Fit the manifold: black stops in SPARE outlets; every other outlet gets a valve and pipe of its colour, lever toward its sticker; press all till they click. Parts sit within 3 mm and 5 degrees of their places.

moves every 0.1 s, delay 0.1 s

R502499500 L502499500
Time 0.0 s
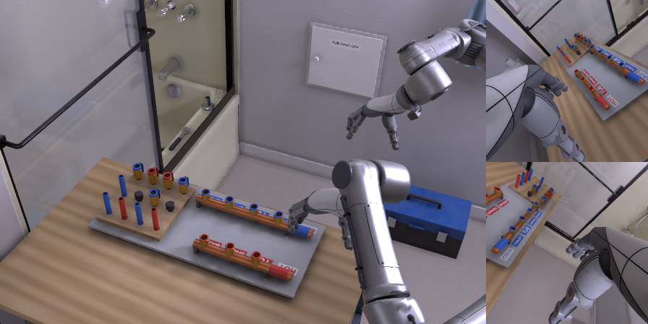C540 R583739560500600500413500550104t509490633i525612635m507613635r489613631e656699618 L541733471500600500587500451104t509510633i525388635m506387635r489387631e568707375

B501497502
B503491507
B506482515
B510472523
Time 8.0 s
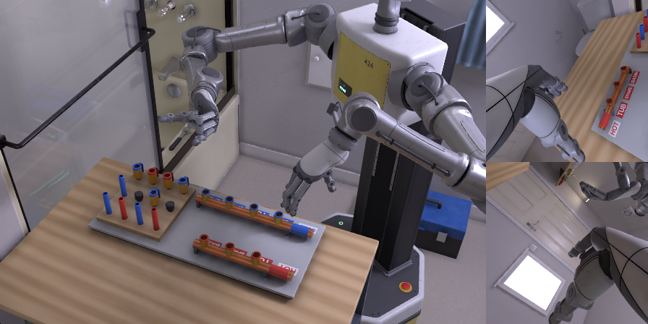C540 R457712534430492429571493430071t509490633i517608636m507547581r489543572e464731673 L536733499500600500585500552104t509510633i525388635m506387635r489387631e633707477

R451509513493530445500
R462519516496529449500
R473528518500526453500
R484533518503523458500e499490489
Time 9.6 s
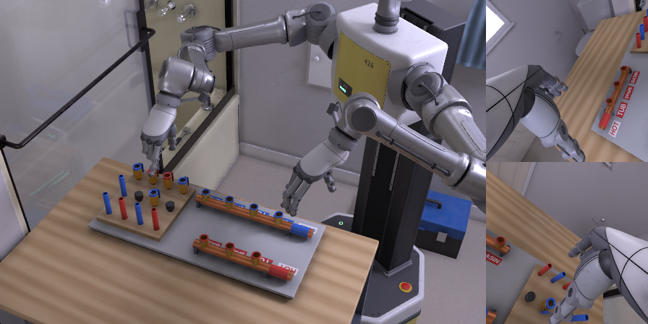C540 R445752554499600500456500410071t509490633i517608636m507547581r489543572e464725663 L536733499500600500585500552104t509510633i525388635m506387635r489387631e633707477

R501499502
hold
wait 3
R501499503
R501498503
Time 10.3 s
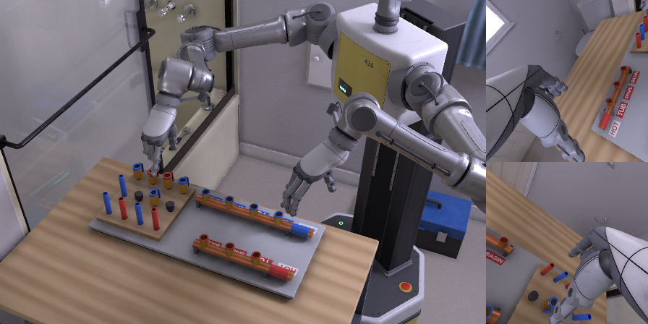C540 R446752554500600500456500410071t509490633i517608636m507547581r489543572e464725663 L536733499500600500585500552104t509510633i525388635m506387635r489387631e633707477

hold
hold
R501502501t500503501i499502500 L507499491
R501505501t501506501i500499500 L513499481
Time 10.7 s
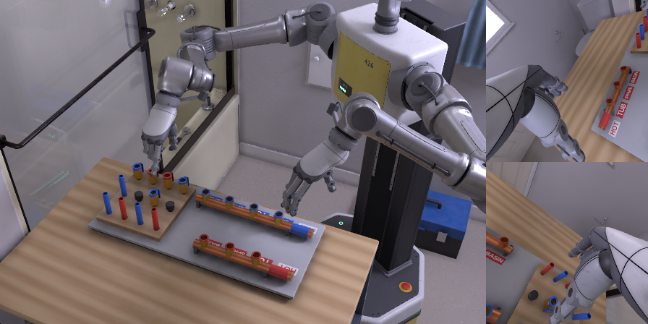C540 R446752555500600500456500410071t509490633i517608636m507547581r489543572e464725663 L536733499500600500586500552104t509510633i525388635m506387635r489387631e633707477

R501506501500499500500t502509501i500495500 L516499476
R501506502t502510500i500491500 L516499476
R500512502500499500500t502509500i500490500 L515499477
R500518502t502509500i500490500 L515499477
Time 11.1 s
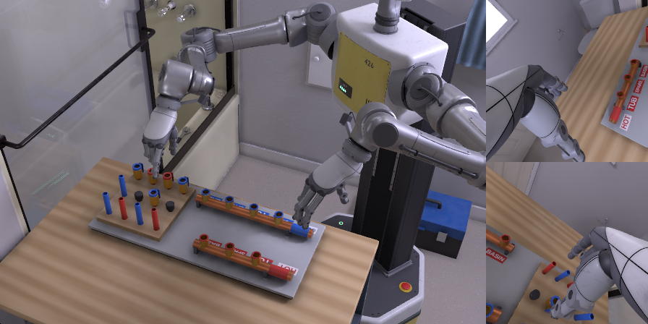C540 R446756555500600500457500410055t511502634i516599636m507547581r489543572e464728664 L544733487500600500585500552104t509510633i525388635m506387635r489387631e648702480

R500520501500499500500t502510500i500490500 L515499476
R501520502500498500500t502510500i500489500 L515499477
R501519502t502510500i500489500 L516499477
R500518501499499500500t502509500i500496500 L516499477
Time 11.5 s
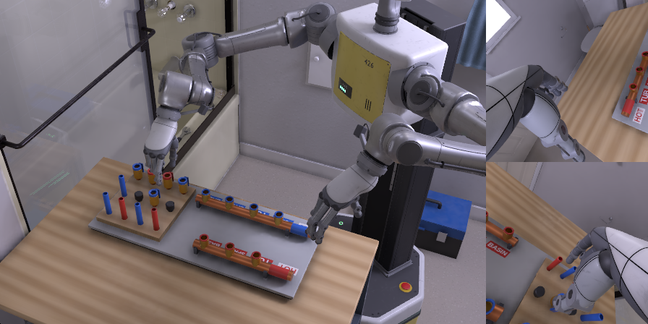C540 R446764555500600501459501409039t512512634i516588636m507547581r489543572e465731664 L549733478500600500586500552104t509510633i525388635m506387635r489387631e655697484

R500518501499499500500t501502500i500496500 L515498477
R500518502500499500500t500501500 L514499479
R500513502500499500500t500501500 L510499487
R501507501
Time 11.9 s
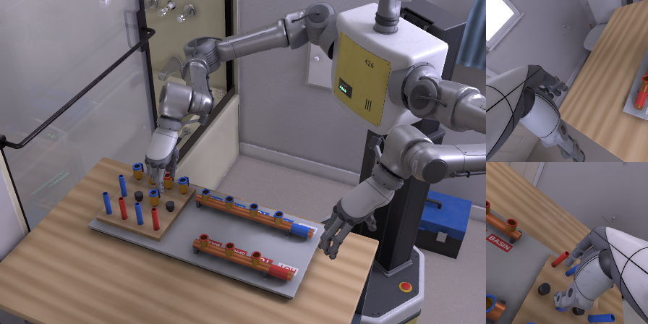C540 R446773555500600500460500408031t513517634i517583636m507547581r489543572e466737665 L555733467500600500586500552104t509510633i525388635m506387635r489387631e663687490

R501504501t500507499i500491499m500500499r500500499
R500504501t500501500i500499500r500501500
Ri500501500
R501500502
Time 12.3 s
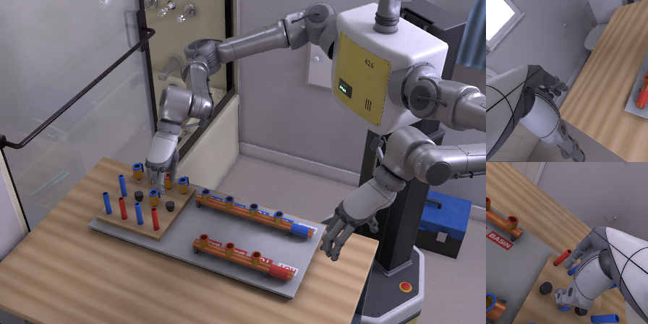C540 R445774555500600500460500408025t514521634i517579635m507547580r489544571e466738665 L555732467500600500585500552104t509510633i525388635m506387635r489387631e663686490

Rm500500501
Rr500499500
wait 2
L502499502
L503498503
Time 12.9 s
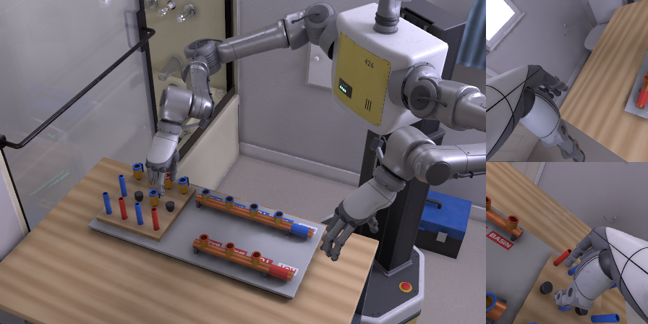C540 R446774555500600500460500408029t513519634i517582636m507547580r489543572e466738665 L555733467500600500585500552104t509510633i525388635m506387635r489387631e663686490

L503498503
hold
hold
R500509501t500501500i500499500
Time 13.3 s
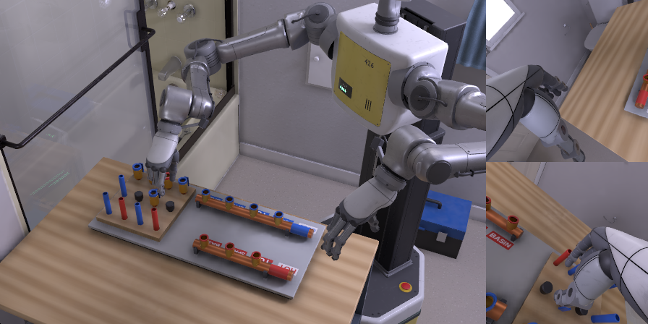C540 R446774555500600500460500408029t513519634i517582636m507547581r489543572e466738665 L556732468500600500585500552104t509510633i525388635m506387635r489387631e664685491

R500520501t501504500i500496500
R500529502500501500500t501505500i500495500
R500531502t501505500i500495500
R500529502t501504500i500495500
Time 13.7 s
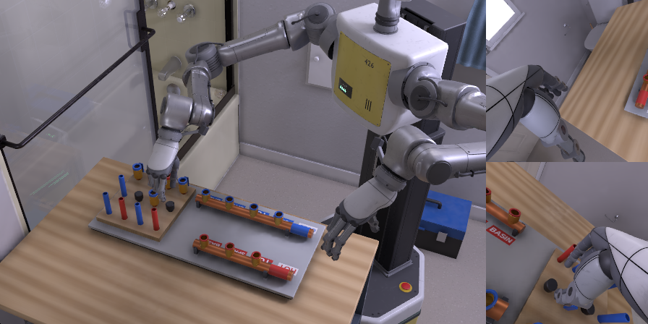C540 R446782555500600500460500408024t514522634i517579636m507547580r489543572e468743665 L556732468500600500585500552104t509510633i525388635m506387635r489387631e664685491

R501524501t501504500i500495500
R500516501t501504500i500494500
R500508501t501504500i500494500
R501502502t501504500i500494500
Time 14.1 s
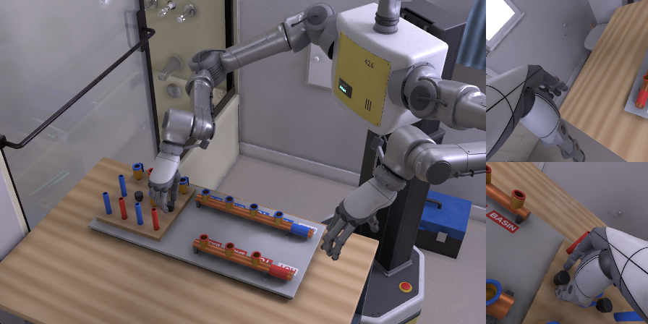C540 R445793555500600500460500408015t515528634i517572636m507547581r489543572e470749665 L556732468500600500585500552104t509510633i525388635m506387635r489387631e664685491

R501500502t501504500i500494500
Rt501504500i500494500
Rt501506498i501492497m500500499
Rt502521493i504477491m500500497r500500497
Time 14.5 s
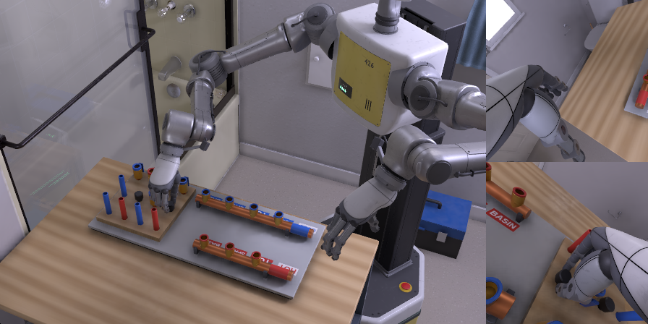C540 R445794555500600500460500409011t515530634i517568636m507547581r489543572e470749666 L556732468500600500585500552104t509510633i525388635m506387635r489387631e664685491

Rt504535485i507466482m500500496
Rt505539483i507464481r500500497
R501498501t505539483i507463481m500500497r500500497
R500495501t504539483m500500497r500500497
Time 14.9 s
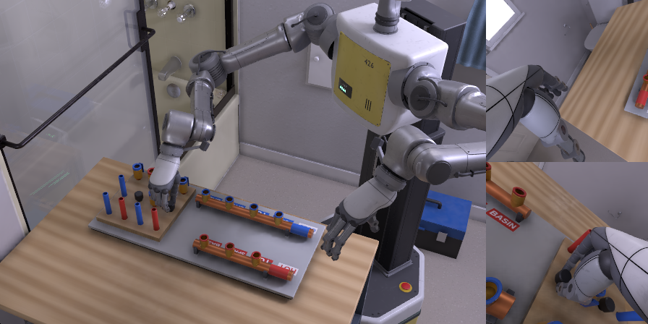C540 R445794555500600500460500409008t515532634i517566635m507547577r490543569e470749666 L556732468500600500585500552104t509510633i525388635m506387635r489387631e664685491

R500490501t504538483m500500497r500500497
R501481501t503532488i506469486m500500497r500500497
R502474500t502524492i504476491m500500497r500501497
R507472495t501517495i503482494m500500497r500501497
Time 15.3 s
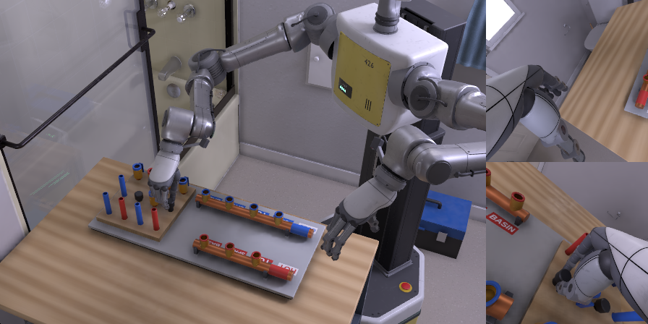C540 R446788555500600500460500409008t516532634i517566635m507547573r490543564e469746665 L556732468500600500585500552104t509510633i525388635m506387635r489387631e664685491

R514474488t501517495m500500497r500501497
R523479478t501518495m500500497r500501498e499490476
R530483470t501518495m500501497e501491468
R535485466t501519495r499502499
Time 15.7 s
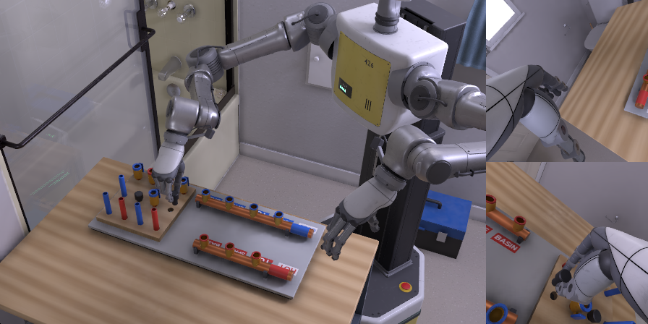C540 R451779549500600500460500409009t515531634i517566635m507547570r489544561e468742660 L556732468500600500585500552104t509510633i525388635m506387635r489387631e664685491

R536485465t501519494
R536486465t501521493i503480492m500501499
R535487466t501521493
R536491466t501520494
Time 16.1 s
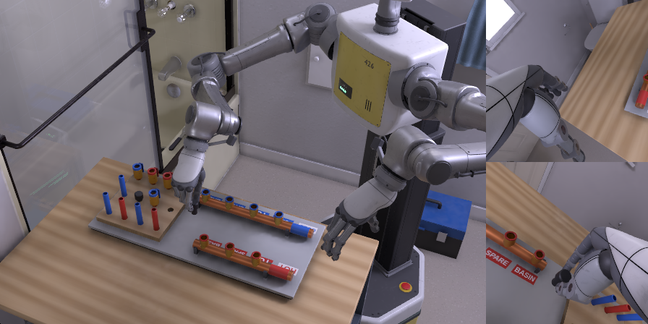C540 R468773532500600500459500409010t515531634i517566635m507549568r489546560e472739640 L556732468500600500585500552104t509510633i525388635m506387635r489387631e663686491

R537495465t501521494
R535498466t501521494
R532502470t501521493i503481493
R523507479t501521493e514500476
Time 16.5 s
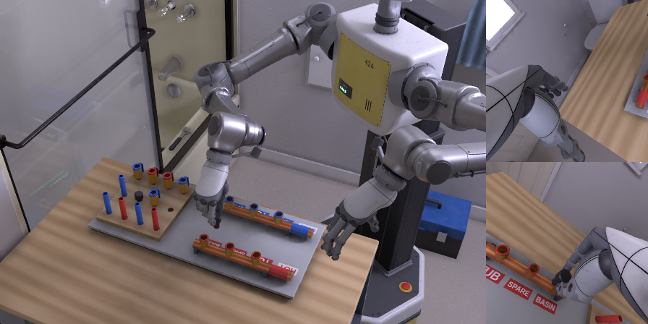C540 R482771518500600501460501409010t515531634i517566635m507549567r489546560e478739628 L556732468500600500585500552104t509510633i525388635m506387635r489387631e663686491

R514511488t501521493
R506511496t501525492i504477491
R502508500t501524492
R500503501t501524492
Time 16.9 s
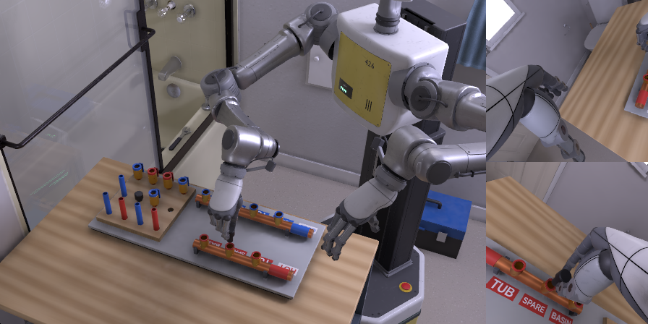C540 R489775511500600501460501409010t515531634i517566635m507549567r489546560e482740621 L556732468500600500585500552104t509510633i525388635m506387635r489387631e663686491

Rt501524492
Rt501524492
R501499502t501524492
Rt501524492
R500501502t501524492
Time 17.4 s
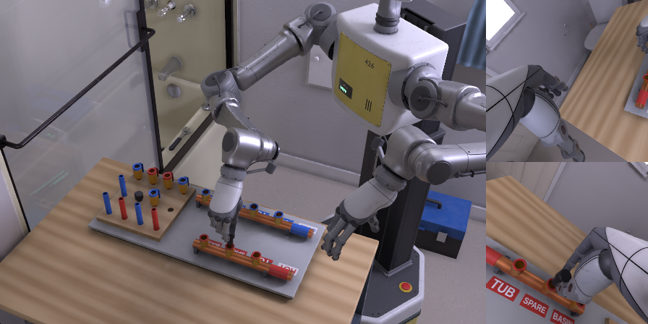C540 R489776511500600500460500409010t515531634i517566635m507549567r489546560e482741621 L556732468500600500585500552104t509510633i525388635m506387635r489387631e663685491

R500504502500500499500t501524492
R500505501t501524492
R500504501t501524492
R500504501t501524492
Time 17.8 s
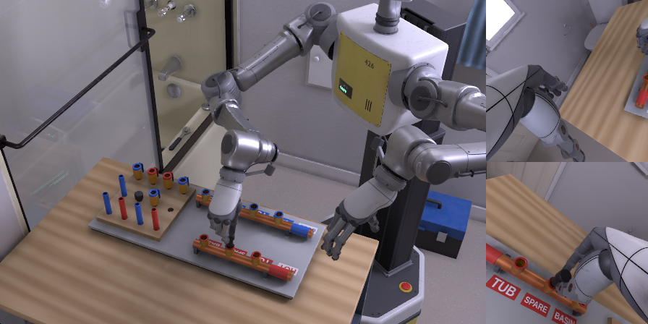C540 R489778511501600500460501409010t515531634i517566635m507549567r489546560e483742621 L556732468500600500585500552104t509510633i525388635m506387635r489387631e663685491

R500505502t501524492
R500505502t501524492
R500504502t501524492
R500504501t501528489i505473488
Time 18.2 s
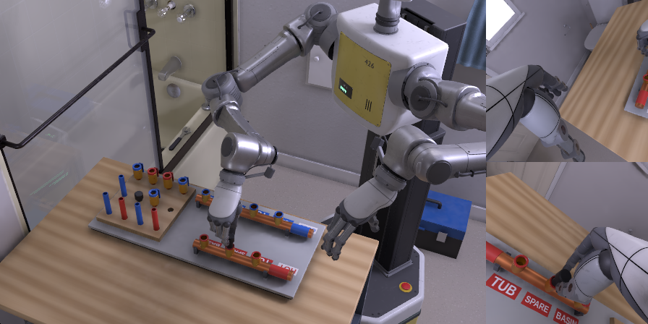C540 R489781511501600500460501408010t515531634i517566635m507549567r489546560e483743622 L556732468500600500585500552104t509510633i525388635m506387635r489387631e663685491

R500502501t501528489
Rt501528489
R501499502t501528490
Rt501527490
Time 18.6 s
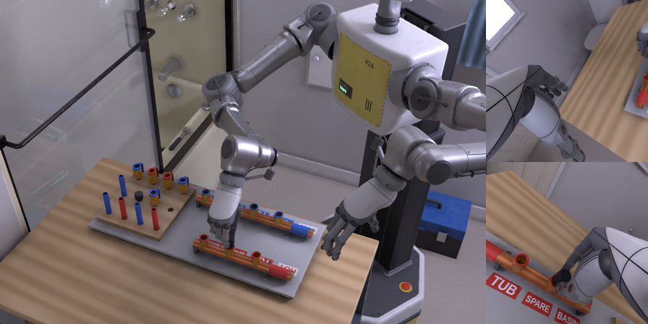C540 R489782511501600500460501409009t516532634i518566635m507549567r489546560e483744622 L556732468500600500585500552104t509510633i525388635m506387635r489387631e663685491

R501501502t501527490
R501507502t501528490
R501511502t501528490
R501512501t502531488i504469486
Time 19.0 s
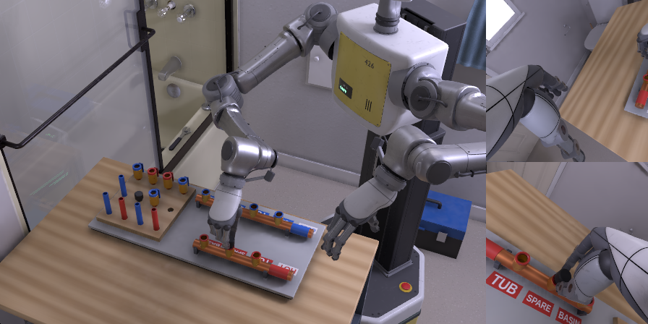C540 R489785511501600500460501409009t516532634i518566635m507549567r489546560e484746622 L556732468500600500585500552104t509510633i525388635m506387635r489387631e663685491

R501512501t503535485i505466483
R501515502t504538483i506463481
R501516502501500499500t504538483i506463480
R501517501t504537483
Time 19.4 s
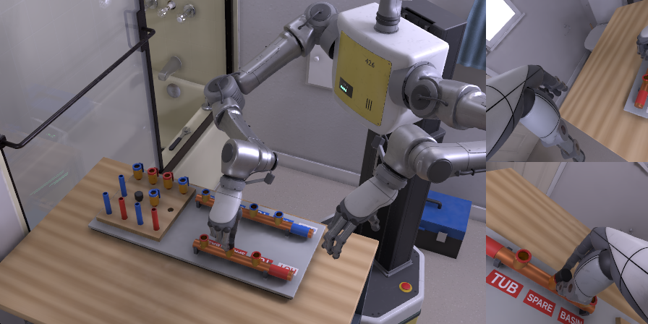C540 R489785511501600499460500408009t516533633i517566635m507549567r489546560e484746622 L556732468500600500585500552104t509510633i525388635m506387635r489387631e663686491

R501514501t504537483
R501509502t504538484
R501507502t505538484 L500500500
R501507502t505538484
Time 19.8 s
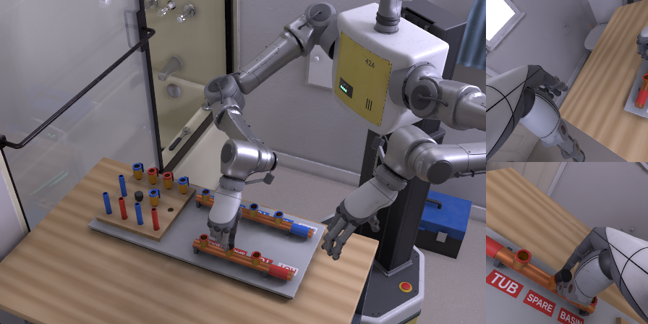C540 R489785511501600500460500408009t516532633i517565635m507549567r489546560e484746622 L556732468500600500585500552104t509510633i525388635m506387635r489387631e663686490

Rt505538483
Rt505538483
Rt505538483
R501505502t502520494i503480493
R501502502t500500501i500499500
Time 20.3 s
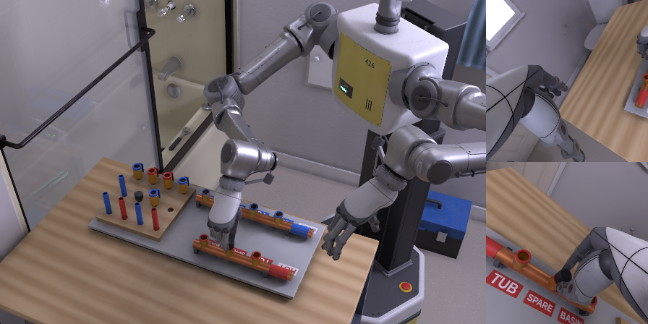C540 R489785511501600500460501408009t516532633i517565635m507549567r489546560e484746622 L556732468500600500585500552104t509510633i525388635m506387635r489387631e663686491

R501500502t500499500i500501500
R501500502
R501499502t500500499i500500499
R501497502i500500499
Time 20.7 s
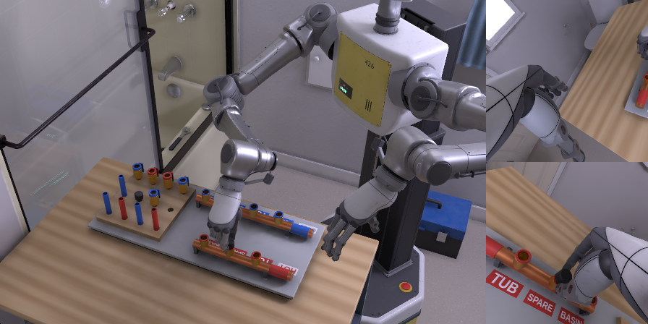C540 R489785511502600501460501409013t515529634i517568635m507549567r489546560e484746622 L556732468500600500585500552104t509510633i525388635m506387635r489387631e664685491

R498496504t499496500i500504500m500500501
R492496508t499493500i500510500m500499506r500498505
R482494516t498490500i499514500r501497507e489494514
R471492526i499510500m500500506r501498508
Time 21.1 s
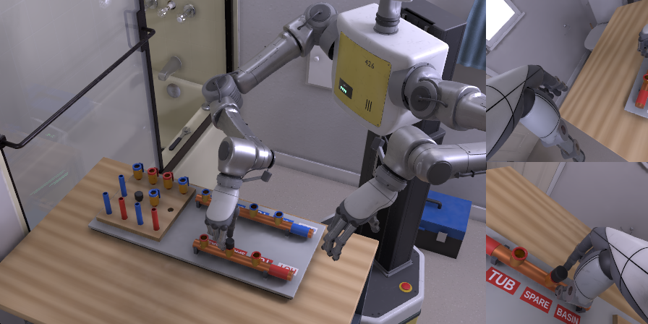C540 R486784513502600501460501408020t514525633i517575635m507548571r489545563e483746623 L556732468500600500585500552104t509510633i525388635m506387635r489387631e664685491

R462490533m500500506r500499506
R459489536t500499501m500499506r500500504
R458488536m500499505
R458488536500499501500
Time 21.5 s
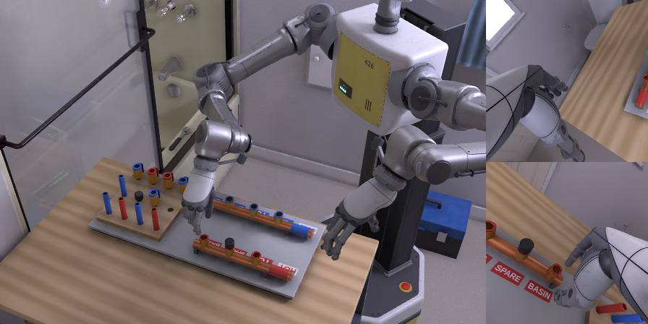C540 R467780529502600500460501409029t513519634i516582635m507547579r489543571e473743640 L556732468500600500585500552104t509510633i525388635m506387635r489387631e664685491

R458489536r500500501
R458489536e488487531
R457490537
R457491536
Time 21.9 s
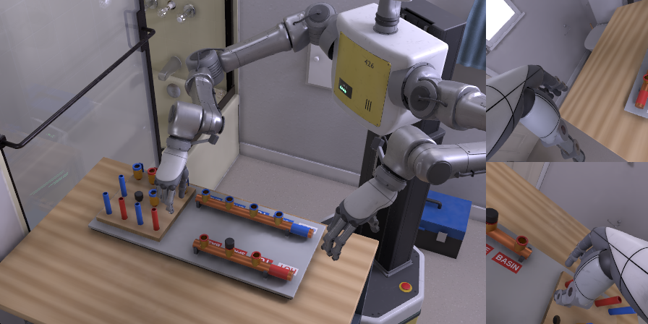C540 R448775543501600500461500408029t513520634i516582635m507547580r489543571e468738655 L556732468500600500585500552104t509510633i525388635m506387635r489387631e664685491

R457494537
R458495537
R460496535
R464499531
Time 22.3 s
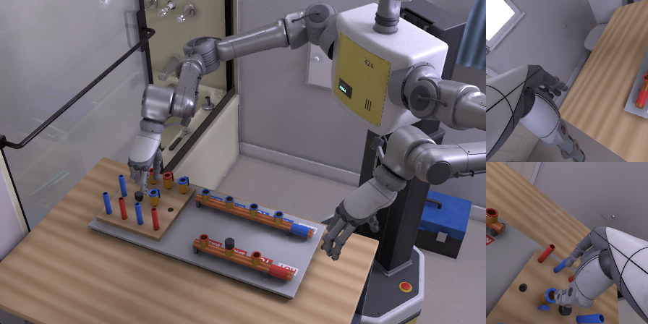C540 R432773557501600500460501408029t513520634i516582635m507547580r489543571e466735664 L556732468500600500585500552104t509510633i525388635m506387635r489387631e664685491

R473500523
R485502514
R494501507
R499500503
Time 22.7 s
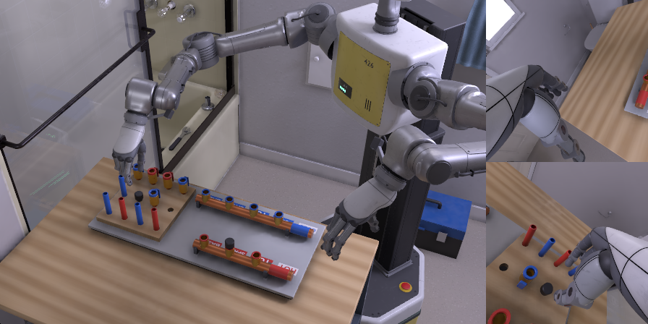C540 R422774565501600500461501408029t513520634i516582635m507547580r489543571e465734669 L556732468500600500585500552104t509510633i525388635m506387635r489387631e664685491

hold
hold
R500510502500501501500t501504500i500497501
R500521502t501505500i500496501
R501528502t501505500i500496500e503512499
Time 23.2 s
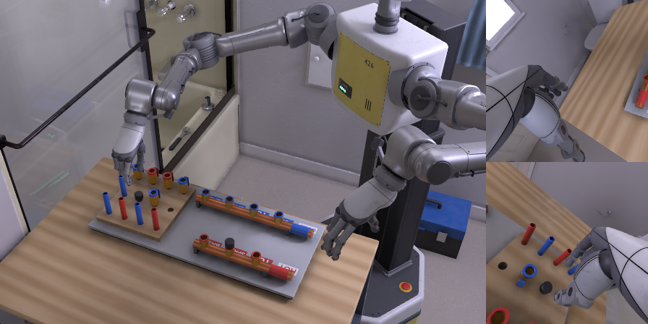C540 R422776565500600500460501408028t514520634i516582635m507547580r489543571e465735669 L556732468500600500585500552104t509510633i525388635m506387635r489387631e664685491

R501531502499500501500t501505500i500494500
R500529501t501504500i500493500
R501525501t501504500
R501516501t501504500i500494500
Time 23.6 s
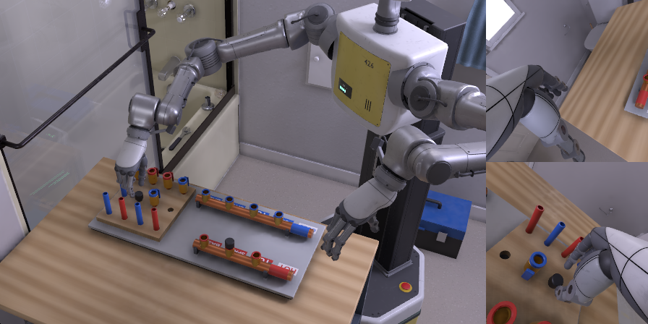C540 R421789565499600500460500409019t515526634i516575636m507547580r489543571e467741670 L556732468500600500585500552104t509510633i525388635m506387635r489387631e664685491

R501508502t501505500i500493500
Rt501505500i500493500
R501500501t501504500i501493500
Rt500507498i501490497r500500499
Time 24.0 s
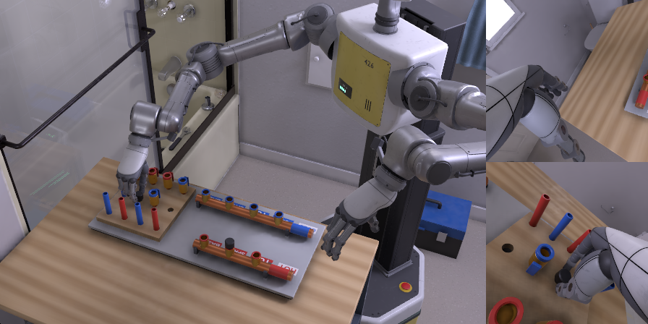C540 R422794565499600500460499408011t515531635i516569636m507547580r489543571e468744670 L556732468500600500585500552104t509510633i525388635m506387635r489387631e664685491

Rt502522492i504476490m500500497r500500497
Rt504536484i507464482
Rt505540481i508463480m500500496r500500497
Rt505540481i508463480m500500497r500500497
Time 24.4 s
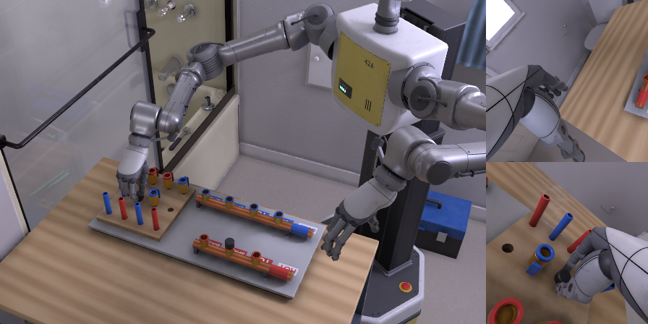C540 R422794565499600500460499409009t515532634i517565635m507547578r489544569e468744670 L556732468500600500585500552104t509510633i525388635m506387635r489387631e664685491

R500498501t505540482m500500497r500500497
R500494501t505539482m500500497r500500497
R501488501t505539482m500500497r500501497
R502479502t505539482m500500497r500501497
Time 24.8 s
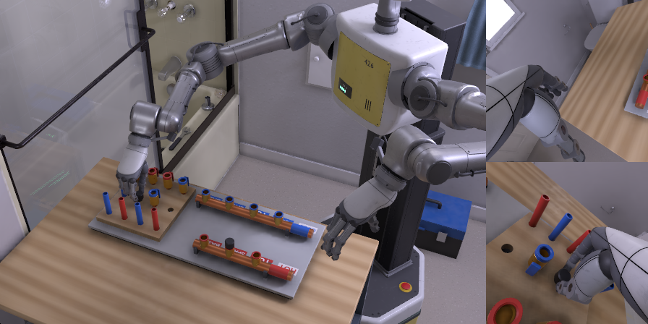C540 R421793565499600500460499408008t516532634i517566635m507548574r489544566e468743670 L556732468500600500585500552104t509510633i525388635m506387635r489387631e664685491

R503470502t505539482m500500497r500501497
R508462500t505539482m500500497r500501497
R515458498t505539482m500500497
R527465497t505539482m500501497r500501499
